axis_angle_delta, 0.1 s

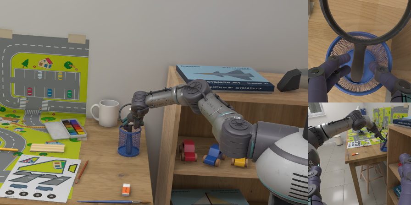R 295 -100 1054, -15 99 -7, 99 15 -6, 83, tips 0 -50 96, 8 49 97, -8 49 97. L 391 555 848, 57 27 -78, 39 -92 -4, 19, tips 0 16 96, 8 -16 97, -8 -14 96. Camera -1214 201 1540, 93 16 -34, 20 -97 9

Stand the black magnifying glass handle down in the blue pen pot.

left position: -1.4 -0.7 1.5; gripper: 3.1; thumb: 0.0 0.7 0.0; index: 0.0 -0.6 0.0; middle: 0.0 -0.7 0.1
